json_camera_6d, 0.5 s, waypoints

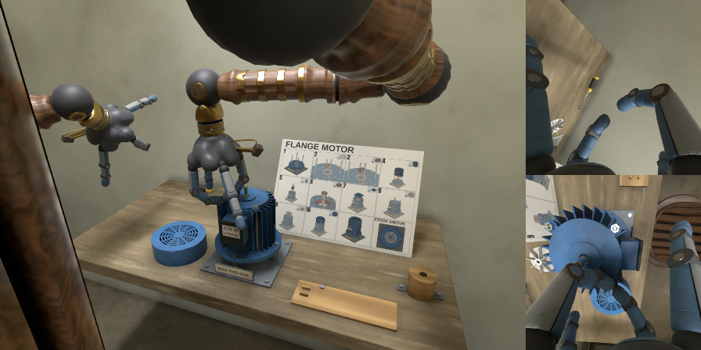R -102 68 812, 8 91 41, -90 24 -36, 3, tips 0 -11 162, 127 0 172, 0 12 163, -116 0 177. L -397 -101 976, 6 21 98, -90 -41 14, 24, tips 0 22 163, 144 0 160, 0 -22 163, -146 0 157. Base. Camera 569, -2 -92 -39
{"right": {"position": [-0.102, 0.068, 0.812], "rotation": [0.427, 0.340, -0.838, -0.901, 0.242, -0.360], "gripper": 0.003, "thumb": [0.000, -0.011, 0.162], "index": [0.127, 0.000, 0.172], "middle": [0.000, 0.012, 0.163], "ring": [-0.116, 0.000, 0.177]}, "left": {"position": [-0.397, -0.101, 0.976], "rotation": [-0.433, 0.887, -0.161, -0.900, -0.413, 0.142], "gripper": 0.024, "thumb": [0.000, 0.022, 0.163], "index": [0.144, 0.000, 0.160], "middle": [0.000, -0.022, 0.163], "ring": [-0.146, 0.000, 0.157]}, "base": [0.000, 0.000, 0.000]}

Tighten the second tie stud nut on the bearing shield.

{"right": {"position": [-0.102, 0.068, 0.812], "rotation": [0.428, 0.340, -0.837, -0.900, 0.244, -0.362], "gripper": 0.006, "thumb": [0.000, -0.013, 0.163], "index": [0.128, 0.000, 0.172], "middle": [0.000, 0.012, 0.163], "ring": [-0.116, 0.000, 0.176]}, "left": {"position": [-0.397, -0.101, 0.976], "rotation": [-0.438, 0.883, -0.166, -0.897, -0.418, 0.144], "gripper": 0.025, "thumb": [0.000, 0.022, 0.163], "index": [0.146, 0.000, 0.157], "middle": [-0.001, -0.022, 0.163], "ring": [-0.146, 0.000, 0.157]}, "base": [0.000, 0.000, 0.000]}
